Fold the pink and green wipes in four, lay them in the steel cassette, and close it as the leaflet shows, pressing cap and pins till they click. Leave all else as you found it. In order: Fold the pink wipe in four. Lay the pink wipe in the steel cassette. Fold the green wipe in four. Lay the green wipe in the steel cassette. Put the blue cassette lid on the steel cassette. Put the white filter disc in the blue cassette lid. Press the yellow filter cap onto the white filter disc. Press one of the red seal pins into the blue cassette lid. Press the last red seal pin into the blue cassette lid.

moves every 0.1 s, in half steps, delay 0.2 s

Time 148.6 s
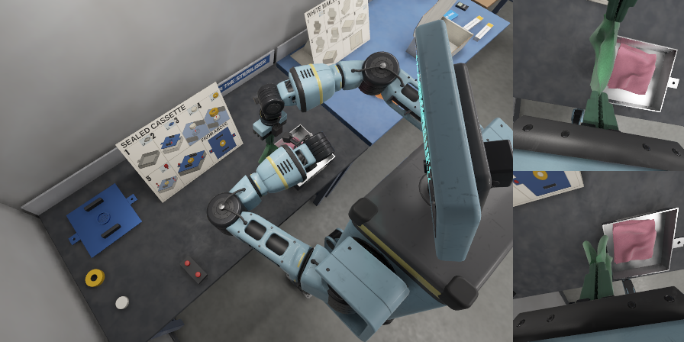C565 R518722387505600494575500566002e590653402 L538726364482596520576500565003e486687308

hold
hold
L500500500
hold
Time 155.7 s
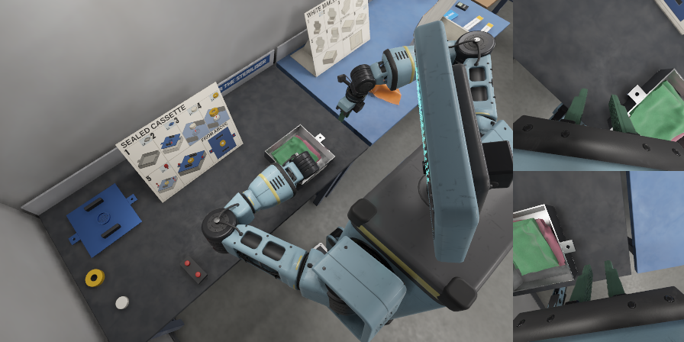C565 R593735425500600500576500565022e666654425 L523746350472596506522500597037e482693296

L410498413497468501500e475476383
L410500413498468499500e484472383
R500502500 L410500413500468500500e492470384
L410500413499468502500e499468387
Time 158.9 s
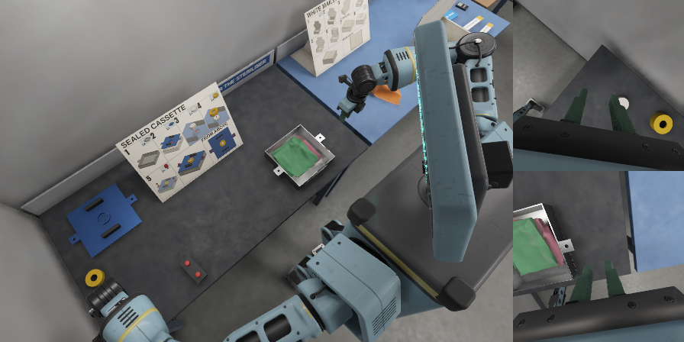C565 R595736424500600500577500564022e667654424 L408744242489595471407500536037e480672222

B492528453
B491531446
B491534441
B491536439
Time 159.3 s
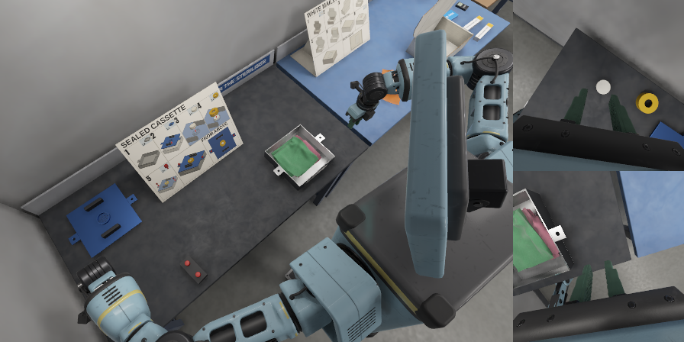C565 R604736415500600500584500554022e674654408 L395744257485595473412500547037e466672228

B491536438
B491535439
B491533443
B492530448
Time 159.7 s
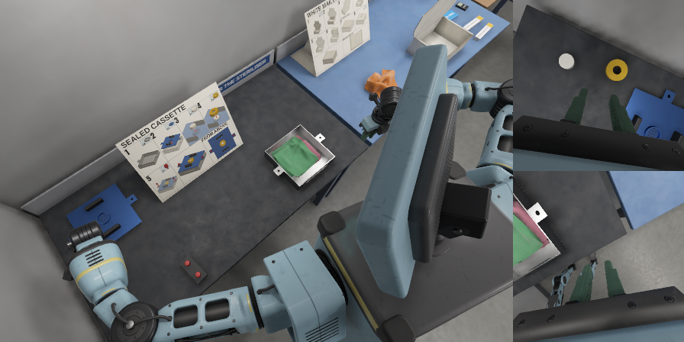C565 R615735400500600500593500537022e683654381 L381744283481595476422500562037e446672241

B493526455
B494522463
B495516473
B497510483
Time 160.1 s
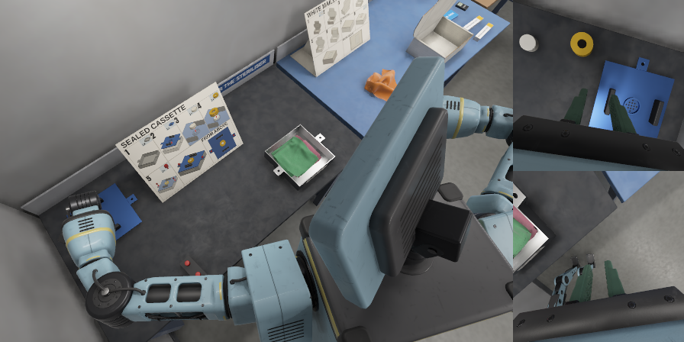C565 R621735387500600500597500523022e686654357 L373744306477595479432500573037e430672256

hold
hold
hold
hold
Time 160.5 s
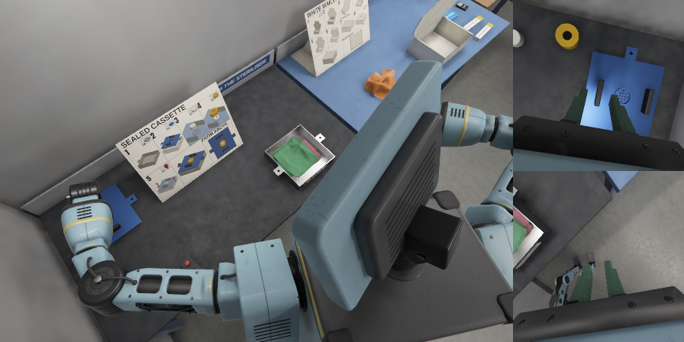C565 R623735383500600500598500519022e686654348 L371744312476595480435500576037e425672262

L498500499500498500500
hold
hold
L502500501
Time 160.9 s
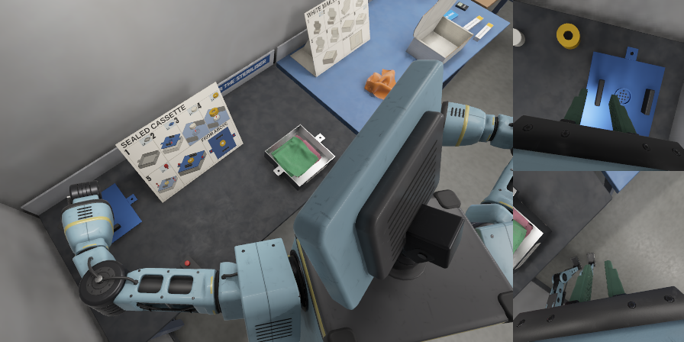C565 R623735383500600500598500519022e687654348 L371744312476595480434500576037e425672262

hold
hold
L501526503
L504550506
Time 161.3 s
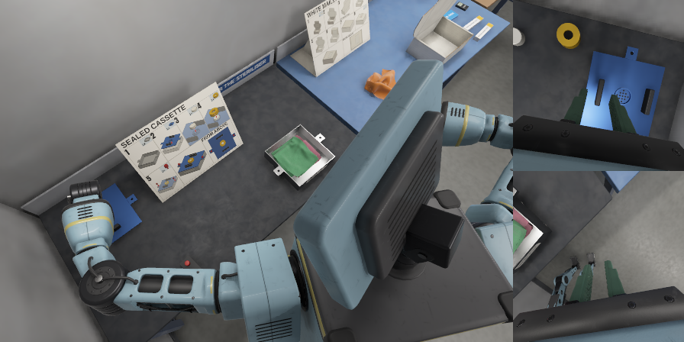C565 R623735383500600500598500519022e686654348 L371744313476595480434500575037e425672262

L505558504
L503548503500502500500
L501528503
L502510501
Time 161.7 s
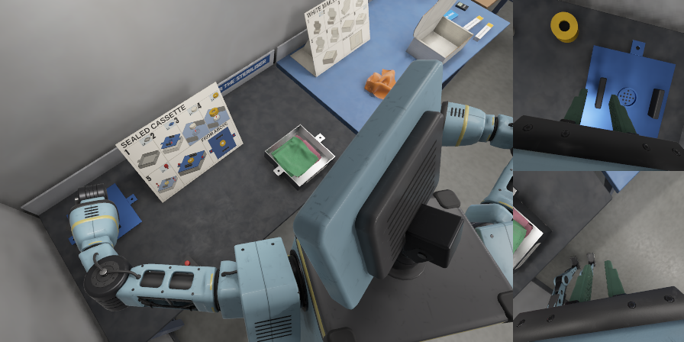C565 R623736383500600500598500519022e686654348 L372754313476595480434500575037e425675264

hold
hold
L497514507500498500500
L495530513500496500500
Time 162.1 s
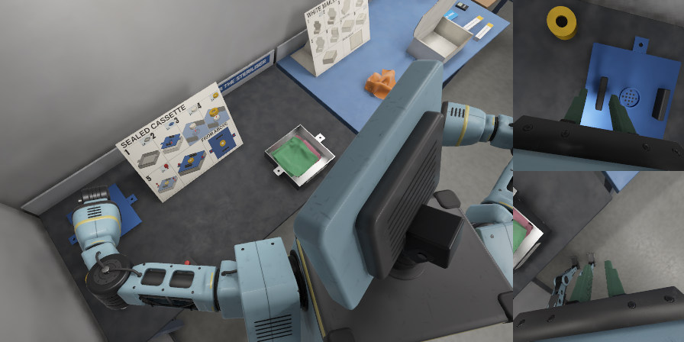C565 R623735383500600500598500519022e686654348 L372756314476595480435500576037e425676265

L495542513500496500500
L494544508500496500500
L498542506
L499532502
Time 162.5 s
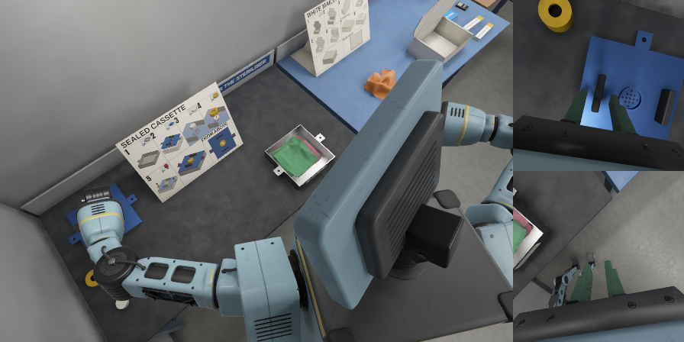C565 R623736383500600500598500519022e686654348 L371763316477595479433500574037e426680270

L500518500
hold
hold
hold
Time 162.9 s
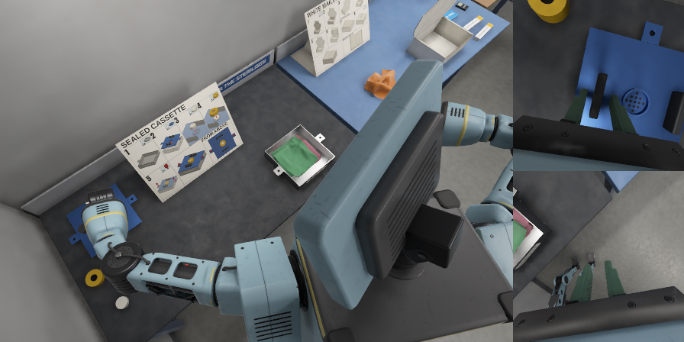C565 R623735383500600500598500519022e686654348 L371769316477595479432500574037e427684274

L500500500500500500463
hold
hold
hold
hold
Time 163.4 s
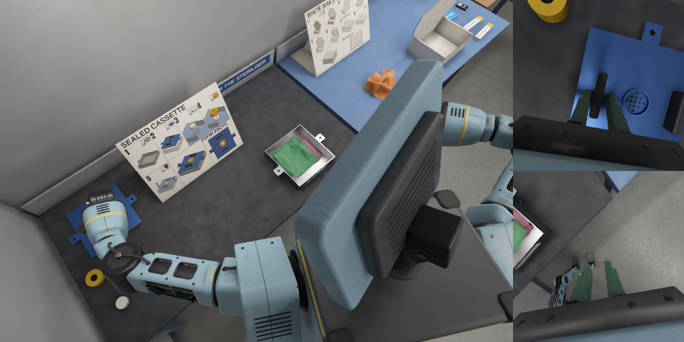C565 R623735383500600500598500519022e686654348 L371769316477595479432500574014e427684274

hold
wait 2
L502480496
L506458490500502500500
L519436471500506500500
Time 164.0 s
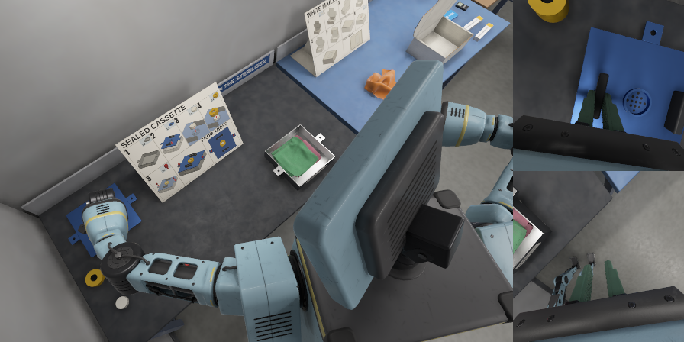C565 R623736383500600500598500519022e686654348 L371768316477595479433500574013e427683273

L533430451500510500500
L548440431500524500500
L560460419501540498500
L568476409501550498500
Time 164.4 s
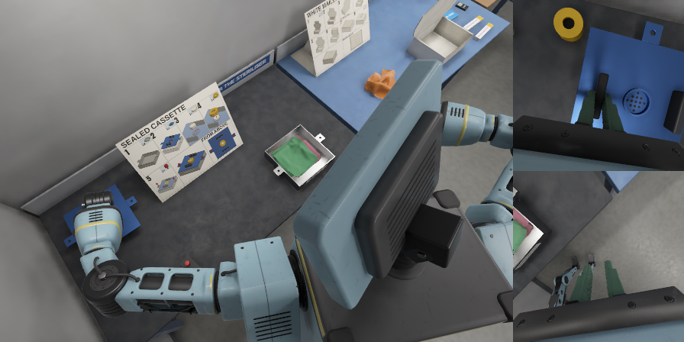C565 R623735383500600500598500519022e686654348 L376755309476595480438500578013e425674262

L576482406501552498500e530416396
L588484417501556498500
L600486437501560498500
L604488474501568498500
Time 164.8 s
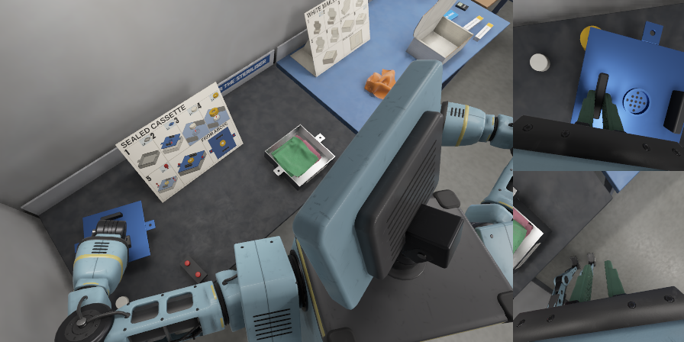C565 R623735383500600500598500519022e686654348 L391750290470595491471500596013e428656239

L603492512501574498500
L602494546501576498500
L602496568501574498500
L602496583503570499500
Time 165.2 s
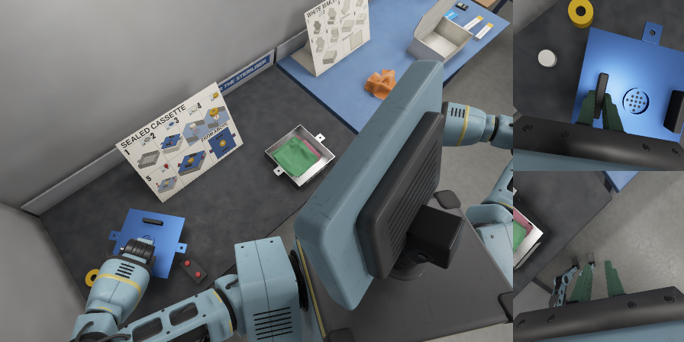C565 R623735383500600500598500519022e686654348 L412748287470595506523501597013e435644227

L601498585503566499500e478536532
L599498586503562499500e475546539
L598496588503558497500e475552550
L596498587502554496500
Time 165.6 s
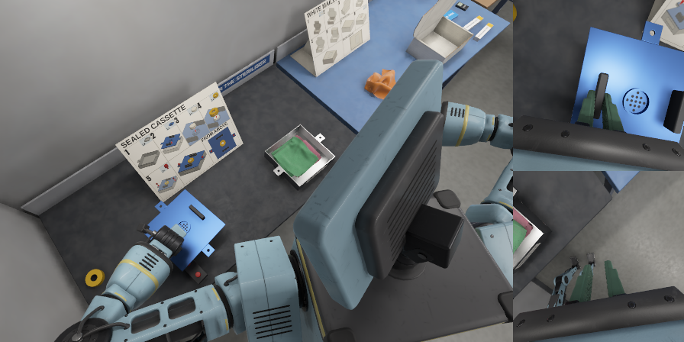C565 R623735383500600500598500519022e686654348 L434748304477595520568501573013e432648233

L595496589503552499500
L595496589503548499500
L593498588503544499500
L591498589501540498500
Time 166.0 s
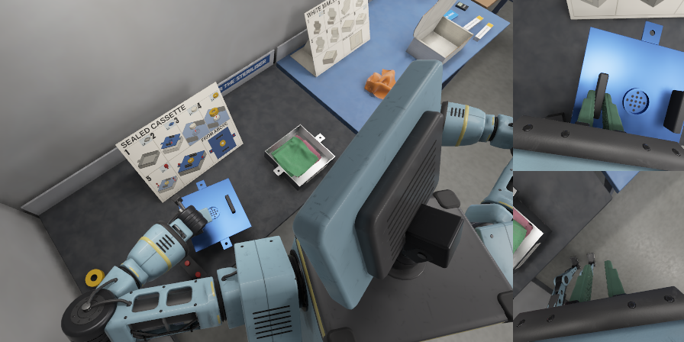C565 R623735383500600500598500519022e686654348 L457748325489595528593500537013e425665250

L590496591501538498500
L590496591503536497500e519568605
L589496593503536497500e527558608
L588498591503536499500e536550608
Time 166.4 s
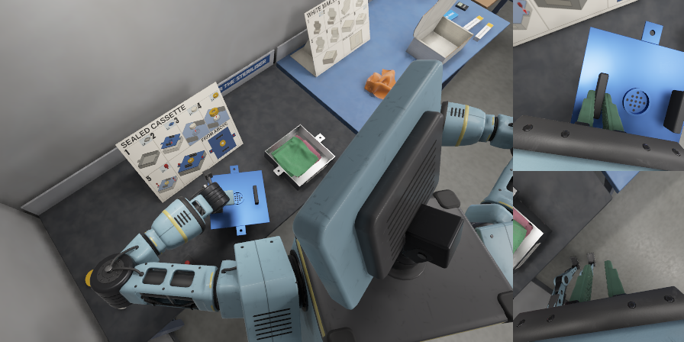C565 R623735383500600500598500519022e686654348 L474747342497595530599500511013e426679266

L589500589501536498500e544544607
L591496589501536498500e552534604
L589498589501536498500e558526600
L589496589503536499500
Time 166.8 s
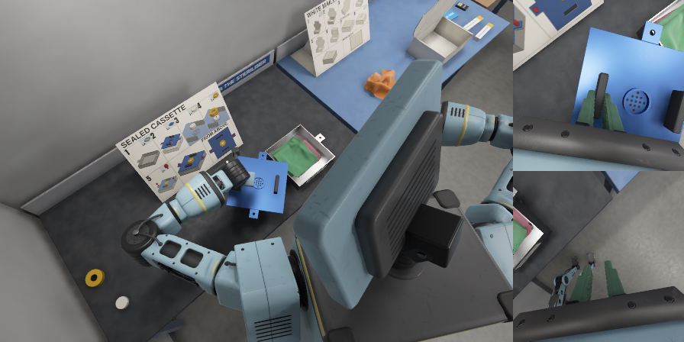C565 R623735383500600500598500519022e686654348 L493748362505595530599500484013e433690290

L587498588501536498500
L589496589501536498500
L587496588501534498500
L585498583503536499500
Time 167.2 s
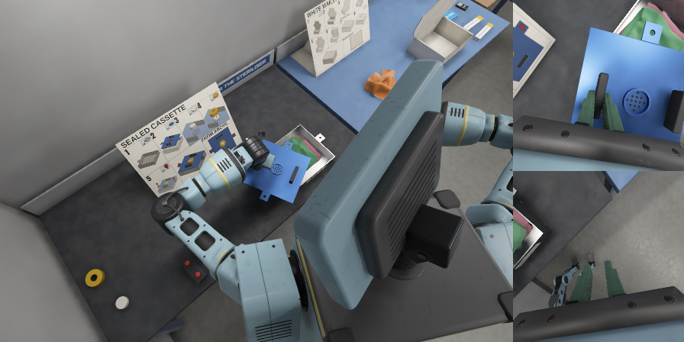C565 R623736383500600500598500519022e686654348 L512747381513595527591500458013e447695311

L582500579501540498500
L574508572501534498500
L565516562501524498500
L553524546501518498500
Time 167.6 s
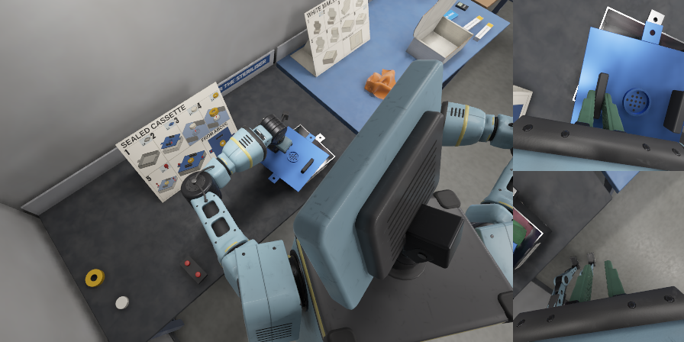C565 R623735383500600500598500519022e686654348 L531748399521595523575499434013e466695327

L540522534501516498500
L523512518
L507502505500502500500
hold
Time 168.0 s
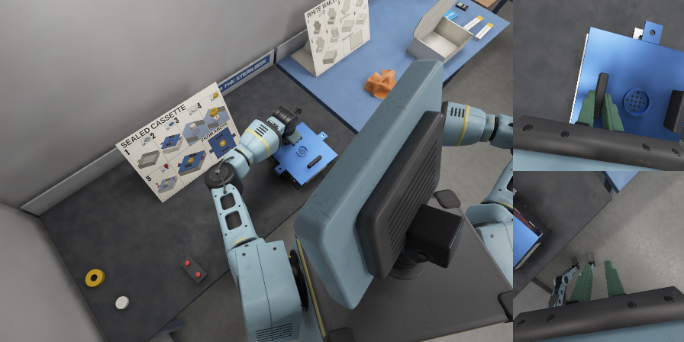C565 R623736383500600500598500519022e686654348 L542752408524595520566500424013e481696335

L498500499
hold
hold
L498500499497500497500
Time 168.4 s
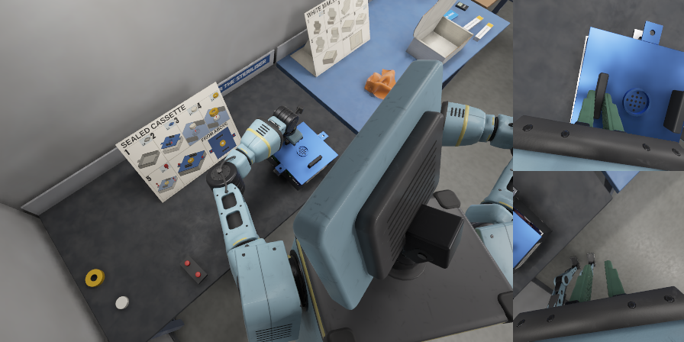C565 R623735383500600500598500519022e686654348 L542753408523595521566500424013e483696336

L494504500
L491506501499498497500e496498500
L493508501499498497500e494498500
L496506500497498497500
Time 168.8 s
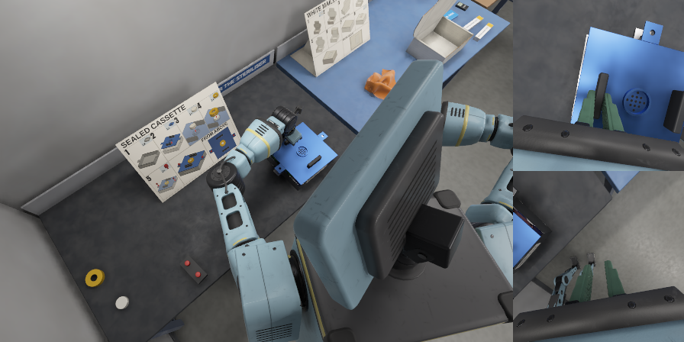C565 R623735383500600500598500519022e686654348 L541754408524595520566499425013e483696335

L494508500
L496508500
L498510499
L501510498
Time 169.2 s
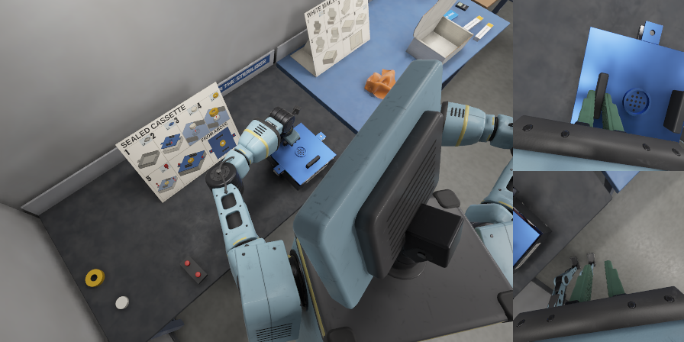C565 R623735383500600500598500519022e687654348 L540755409525595519567497425013e482696335

L500508500
L500508500
L501508498
L501508498
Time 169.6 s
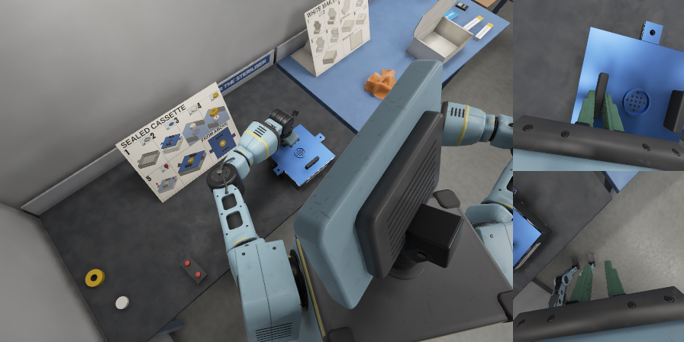C565 R623735383500600500598500519022e686654348 L539758409525595519567497426013e483697335

hold
hold
L498506495
L498504495498498499500
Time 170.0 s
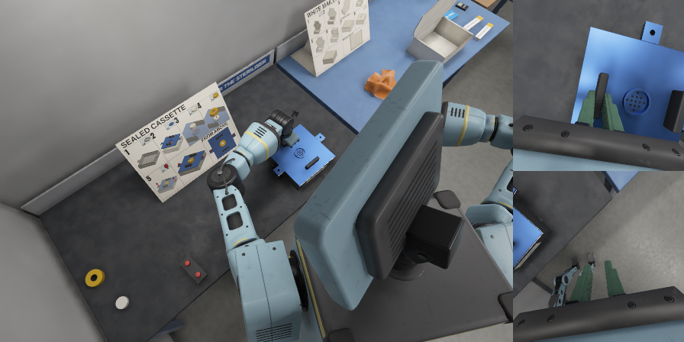C565 R623735383500600500598500519022e686654348 L540758409525595520567498426013e483698335

L498504495
hold
hold
hold
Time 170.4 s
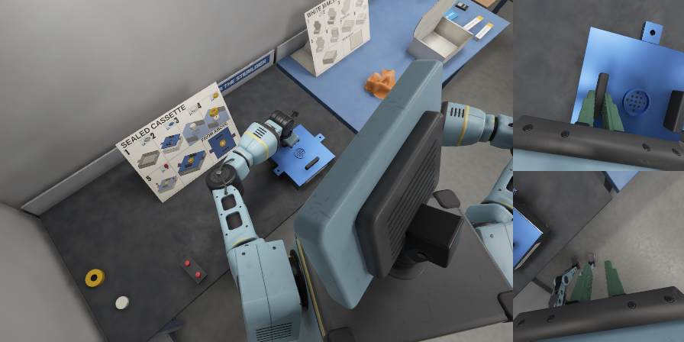C565 R623736383500600500598500519022e686654348 L539758408525595520567498426013e482698335

L500498500
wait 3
L500500500500500500540
L500500500500500500540
L500500500500500500540
L500502500500500500529
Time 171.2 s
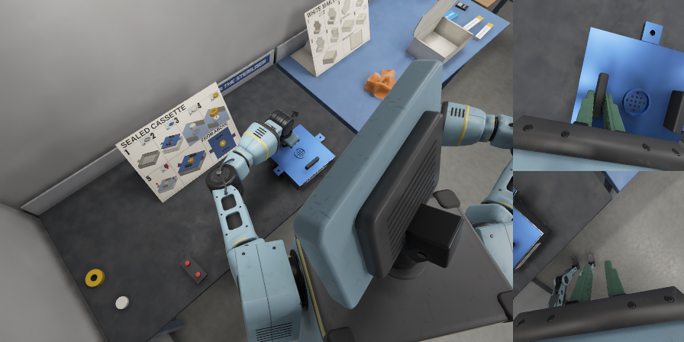C565 R623735383500600500598500519022e686654348 L539758408525595521567498426023e482698335

hold
hold
L499490497498500499500
L496470494
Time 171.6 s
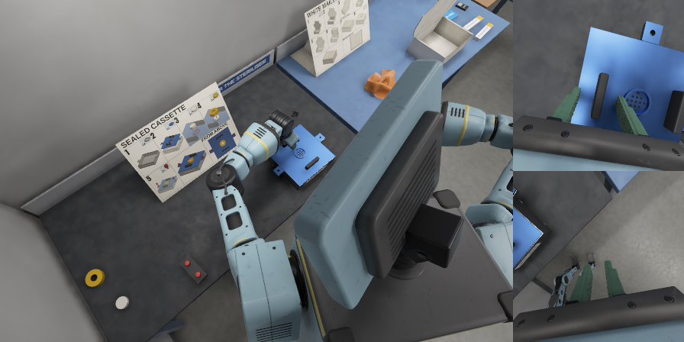C565 R623735383500600500598500519022e686654348 L539758408525595521567498426059e482698334

L483454482497500501500
L458452455496500505500
L433460431495500507500
L419480414493500506500
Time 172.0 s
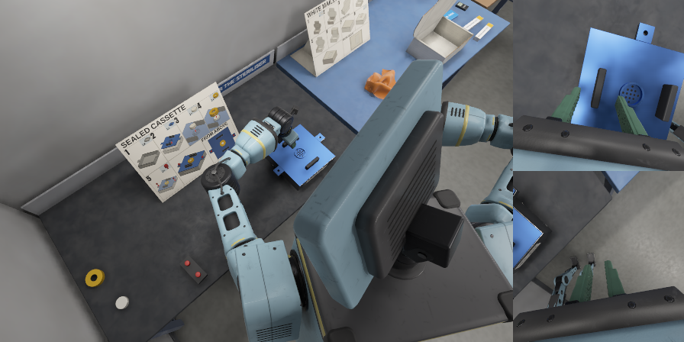C565 R623735383500600500598500519022e686654348 L537751405525595519567497426059e479696334

L415496408493500506500
L415502407493500506500e411490433
L415502407493502506500
L413502406493502506500
